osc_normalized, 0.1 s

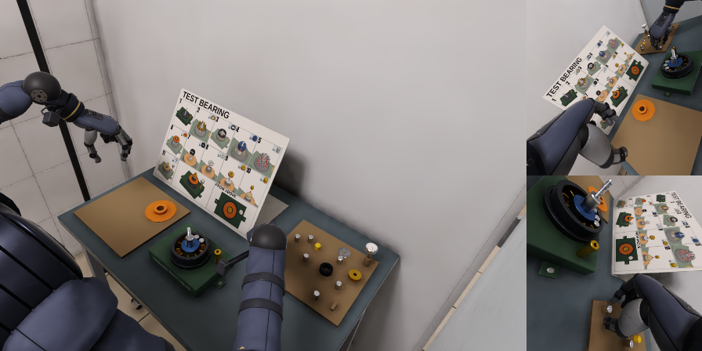R 531 -268 867, 27 -21 -94, 60 80 0, 13, tips 15 27 125, 15 67 126, 7 43 74, -10 40 66, -21 39 59. L 484 195 1014, 0 0 -100, -77 63 0, 47, tips 15 -16 125, 24 -78 126, 7 -78 125, -10 -40 66, -21 -39 59. Base. Camera 20 -510 1568, 70 37 -62, 51 -86 6

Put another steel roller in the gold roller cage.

[0.000, -0.001, -0.012, 0.000, 0.000, 0.000, 0.72, 0.000, 0.000, 0.000, 0.000, 0.000, 0.000, 0.000, 0.000, 0.000, 0.000, 0.000, 0.000, 0.000, 0.000, 0.000, 0.000, 0.000, 0.000, 0.000, 0.000, 0.000, 0.02, 0.000, 0.000, 0.000, 0.000, 0.000, 0.000, 0.000, 0.000, 0.000, 0.000, 0.000, 0.000, 0.000, 0.000, 0.000, 0.000, 0.000, 0.000]
